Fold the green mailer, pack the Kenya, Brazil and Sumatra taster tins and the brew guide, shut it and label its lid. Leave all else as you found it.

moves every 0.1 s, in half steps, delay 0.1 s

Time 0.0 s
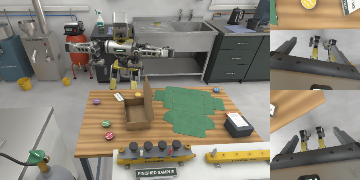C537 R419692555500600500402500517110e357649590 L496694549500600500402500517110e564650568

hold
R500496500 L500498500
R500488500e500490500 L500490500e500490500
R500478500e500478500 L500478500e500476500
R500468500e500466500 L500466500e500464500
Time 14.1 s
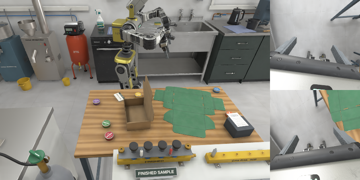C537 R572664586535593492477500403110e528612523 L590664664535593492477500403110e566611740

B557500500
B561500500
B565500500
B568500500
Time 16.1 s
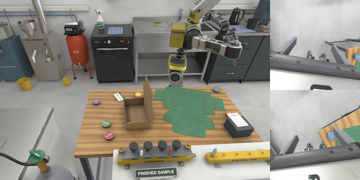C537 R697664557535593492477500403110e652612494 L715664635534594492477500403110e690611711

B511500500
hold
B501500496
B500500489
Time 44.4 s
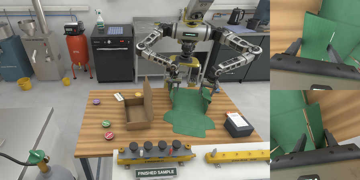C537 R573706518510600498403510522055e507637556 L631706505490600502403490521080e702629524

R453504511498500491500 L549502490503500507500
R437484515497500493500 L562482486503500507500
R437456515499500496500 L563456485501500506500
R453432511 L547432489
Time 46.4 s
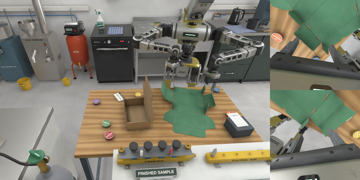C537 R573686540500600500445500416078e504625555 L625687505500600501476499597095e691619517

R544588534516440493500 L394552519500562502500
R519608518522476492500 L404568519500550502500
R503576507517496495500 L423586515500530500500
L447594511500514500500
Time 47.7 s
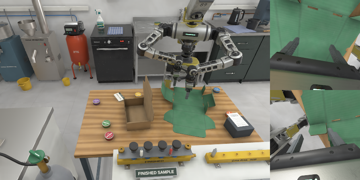C537 R580710546504598517479517404078e511639554 L598716510500600500521500598095e664637514

R497532493 L500550500
R498510489 L500522500
R497504487502500498500 L502518502500500500500
R495494483513500497500
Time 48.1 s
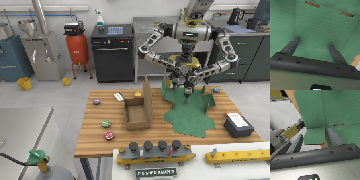C537 R580717545504598520479521404078e512641554 L598723509500600500521500598094e663639515

R496488481526500495500
R495484476530500494500
R494482472528500494500
R492480468509500498500
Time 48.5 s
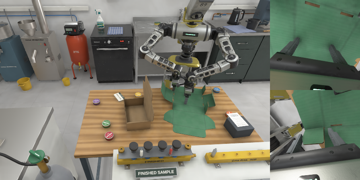C537 R579714542508592538480539410079e514641552 L598723509500600500521500598094e663639515

R493476464487500501500e495474493
R491476457470502506500e489466496
R488476450463502509500e486464497
R486480448460500508500
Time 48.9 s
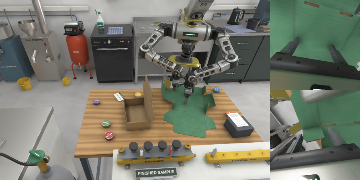C537 R578709535506595529480530407079e513636551 L598723509500600500521500598095e663639515

R487484444459500510500
R486492442463502509500
R486500442472502506500
R484512448485500503500
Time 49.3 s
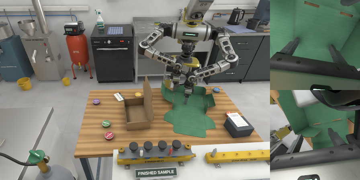C537 R576705525501600505479505402078e512632551 L598723509500600500521500598095e663639515

R487520456
R491516474496500501500
hold
hold
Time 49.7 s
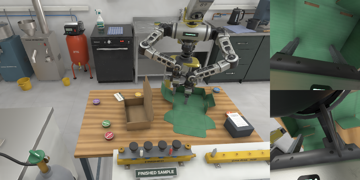C537 R574707518501600501479501402078e513632550 L598723509500600500521500598095e663639515

R498508498 L502472502
L502426500
L500390500
R498508498 L505392513e523438488
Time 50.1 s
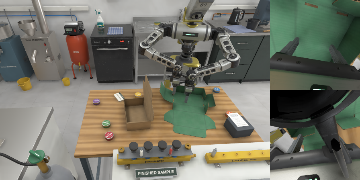C537 R574707518501600501479501402078e513632550 L598713509500600500521500598095e666633513

L509424543
L514460568
L516496571
L513522556
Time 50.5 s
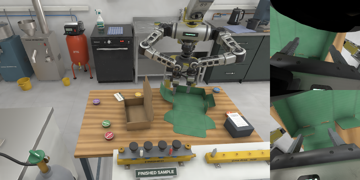C537 R574707518500600501479501402078e513632550 L600699520500600500521500598095e670627513

L506558532
L501584506
L496590481e486544509
L493582466e482536508
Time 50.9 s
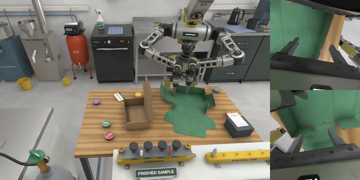C537 R574707518500600501479501402078e513632550 L601713525500600500521500598095e668636514

L494566472e484528507
R497504495 L497550485
R495478476 L499528494
R490454451
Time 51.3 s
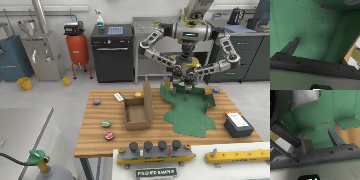C537 R574706518500600501479501402078e513631550 L600724520500600499521501598094e666640515

R484458419
R477484397498500502500e531486478
R474518388485500503500e535500479
R478540399473500504500
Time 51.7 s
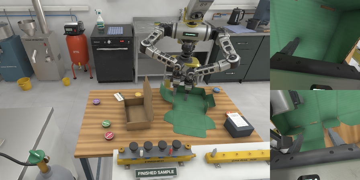C537 R570700500499600498479498402078e518628546 L600724520500600497521503598095e666640515

R486536438479500504500
hold
R497504495498500502500
hold
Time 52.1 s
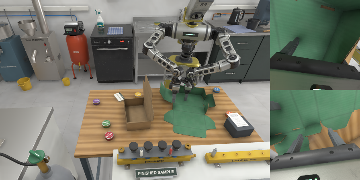C537 R568705489497599487479486403078e520631545 L600724520500600498521503598095e666640515

R498510498498500500500
R498540498492498500500
R498570498487498503500
R500562500
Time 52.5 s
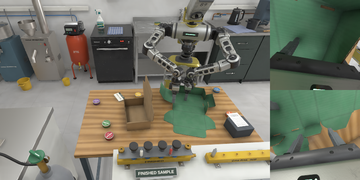C537 R568710489497598482480482404078e521634546 L600724520500600498521503598095e666640515

R502534502
R502514509498500500500
R502504511
R501494513487500503500
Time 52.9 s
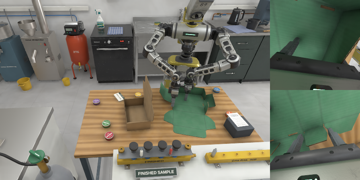C537 R568717491496598479480479404078e520637547 L600724520500600498521503598095e666640515

R503488515476500505500
R504486519470500506500e475488511
R505486524472500506500
R506482528491500502500
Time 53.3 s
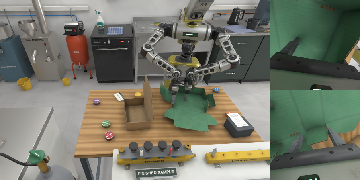C537 R569714494492592462481461410079e516635549 L600724520500600498521503598095e666640515

R507480534513500497500
R508480539530500494500
R509484545539500492500
R512486550543500491500
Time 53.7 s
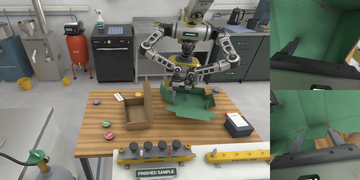C537 R570708499493595470480469407079e514631549 L600724520500600498521503598095e666640515

R511488553543500491500
R510496557540500492500
R510504557536500493500
R509514553530500494500e502508500
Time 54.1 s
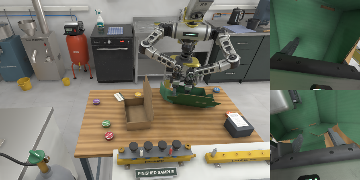C537 R572704510499600495479495402078e514630549 L600724520500600498521503598095e666640515

R507520544521500496500e502508500
R504522529
R503522517504498501500
R500522508498498502500
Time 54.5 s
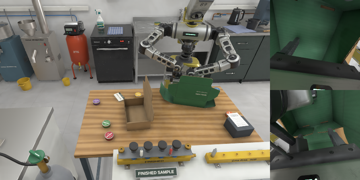C537 R574706517501600504479504402077e514631549 L600724520500600498521503598095e666640515

R500520502496500501500
hold
R498518502
hold
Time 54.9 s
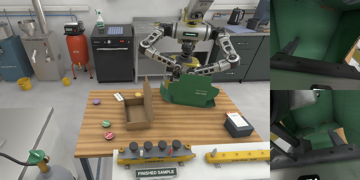C537 R574706517500600500479500402077e513631550 L600724520499600498521503598095e666640515

hold
L501502504
L502480511506498499500
L501434515
L505394507
